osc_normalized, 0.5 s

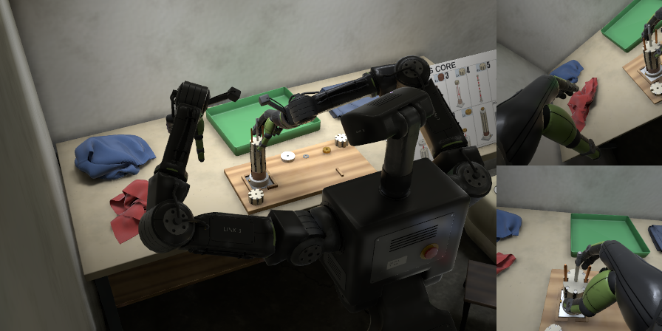R 521 125 179, 15 48 -86, 96 -29 0, 60, tips 15 9 124, 23 84 125, 6 84 125, -10 41 61, -22 40 55. L 378 354 327, 0 0 -100, -100 0 0, 96, tips 15 12 123, 21 -106 124, 4 -106 125, -13 -107 122, -28 -104 102. Base. Camera -787 631 1180, 74 -27 -62, -37 -93 -4

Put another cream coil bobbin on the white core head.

[-0.040, -0.172, 0.015, 0.005, 0.003, -0.013, -0.23, -0.004, 0.011, 0.000, 0.001, -0.006, 0.000, 0.000, 0.000, 0.000, 0.001, -0.004, 0.025, 0.004, -0.004, 0.015, 0.000, 0.000, 0.000, 0.000, 0.000, 0.000, -1.00, 0.000, 0.000, 0.000, 0.000, 0.000, 0.000, 0.000, 0.000, 0.000, 0.000, 0.000, 0.000, 0.000, 0.000, 0.000, 0.000, 0.000, 0.000]
